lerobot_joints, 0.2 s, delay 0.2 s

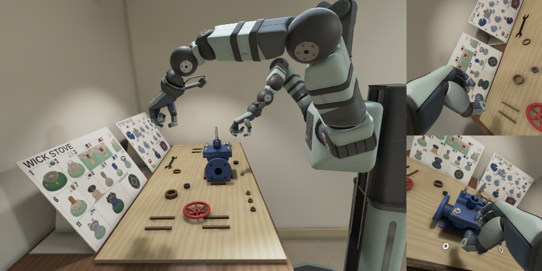R joints 145 31 70 140 58 4 30, 390 -46 185, 1 34 -94, 100 -3 0, 16, tips 14 19 90, 14 60 92, 5 37 63, -8 34 55. L joints 158 34 29 85 44 -34 -49, 556 293 299, -1 0 -100, -98 20 1, 11, tips 14 -22 91, 14 -57 92, 5 -36 62, -8 -34 55. Torso joints 673. Base. Camera 252 815 417, 33 -91 -24, -94 -32 -6
{"right_j1.pos": 145.3, "right_j2.pos": 31.0, "right_j3.pos": 69.6, "right_j4.pos": 140.3, "right_j5.pos": 57.6, "right_j6.pos": 4.5, "right_j7.pos": 29.8, "right_grip.pos": 20, "right_thumb_x.pos": 14.4, "right_thumb_y.pos": 19.5, "right_thumb_z.pos": 90.2, "right_index_x.pos": 14.2, "right_index_y.pos": 59.6, "right_index_z.pos": 91.8, "right_middle_x.pos": 5.4, "right_middle_y.pos": 36.7, "right_middle_z.pos": 62.8, "right_ring_x.pos": -8.2, "right_ring_y.pos": 34.0, "right_ring_z.pos": 55.4, "left_j1.pos": 158.1, "left_j2.pos": 34.4, "left_j3.pos": 29.2, "left_j4.pos": 85.4, "left_j5.pos": 44.5, "left_j6.pos": -33.5, "left_j7.pos": -48.8, "left_grip.pos": 14, "left_thumb_x.pos": 13.9, "left_thumb_y.pos": -22.5, "left_thumb_z.pos": 90.6, "left_index_x.pos": 14.3, "left_index_y.pos": -56.6, "left_index_z.pos": 91.6, "left_middle_x.pos": 5.0, "left_middle_y.pos": -36.3, "left_middle_z.pos": 62.2, "left_ring_x.pos": -8.1, "left_ring_y.pos": -33.7, "left_ring_z.pos": 55.0, "t1.pos": 673.0, "forward.pos": 0.0, "left.pos": 0.0, "turn_left.pos": 0.0}

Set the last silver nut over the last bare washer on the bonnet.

{"right_j1.pos": 125.2, "right_j2.pos": 37.3, "right_j3.pos": 75.6, "right_j4.pos": 144.4, "right_j5.pos": 58.4, "right_j6.pos": 17.1, "right_j7.pos": 13.1, "right_grip.pos": 20, "right_thumb_x.pos": 14.4, "right_thumb_y.pos": 19.8, "right_thumb_z.pos": 90.2, "right_index_x.pos": 14.2, "right_index_y.pos": 59.2, "right_index_z.pos": 91.7, "right_middle_x.pos": 5.4, "right_middle_y.pos": 36.6, "right_middle_z.pos": 62.2, "right_ring_x.pos": -8.2, "right_ring_y.pos": 34.0, "right_ring_z.pos": 55.5, "left_j1.pos": 158.0, "left_j2.pos": 34.4, "left_j3.pos": 29.3, "left_j4.pos": 85.4, "left_j5.pos": 44.4, "left_j6.pos": -33.5, "left_j7.pos": -48.7, "left_grip.pos": 14, "left_thumb_x.pos": 13.9, "left_thumb_y.pos": -21.8, "left_thumb_z.pos": 90.8, "left_index_x.pos": 13.8, "left_index_y.pos": -56.4, "left_index_z.pos": 91.3, "left_middle_x.pos": 5.0, "left_middle_y.pos": -36.4, "left_middle_z.pos": 62.3, "left_ring_x.pos": -8.1, "left_ring_y.pos": -33.7, "left_ring_z.pos": 55.1, "t1.pos": 673.3, "forward.pos": 0.0, "left.pos": 0.0, "turn_left.pos": 0.0}
